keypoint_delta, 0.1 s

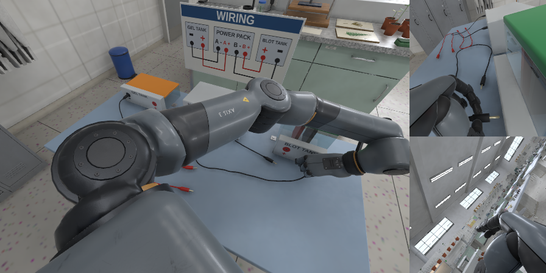R 375 -2 191, 8 -12 99, 99 -12 -10, 96, tips 17 -13 122, 29 106 123, 6 107 125, -18 107 121. L 351 526 320, 10 95 31, 99 -7 -9, 1, tips 16 -33 108, 25 -55 109, 6 -45 63, -14 -43 56. Base. Head 49 49. Camera 567, 0 75 66, 100 0 0

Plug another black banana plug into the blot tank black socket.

R500500500 L503500505496501500505500500t502495498i500505497m500500501r500500500 B500500500 E499500
